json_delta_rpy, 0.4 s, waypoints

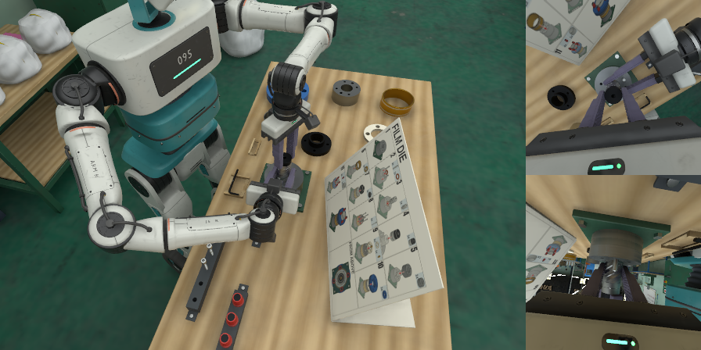R 429 30 81, -32 86 -39, -94 -35 0, 39. L 429 30 139, 0 0 -100, -14 -99 0, 39. Base. Camera 733 -473 824, -37 49 -79, 82 58 -3

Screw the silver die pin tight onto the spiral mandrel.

{"right": {"position": {"x": 0.1, "y": 0.2, "z": 0.2}, "rotation": {"roll": 0.1, "pitch": -0.2, "yaw": 0.3}, "grip": 0.23}, "left": {"position": {"x": -0.7, "y": -0.1, "z": 0.0}, "rotation": {"roll": 0.1, "pitch": 0.0, "yaw": -48.2}, "grip": 0.23}}
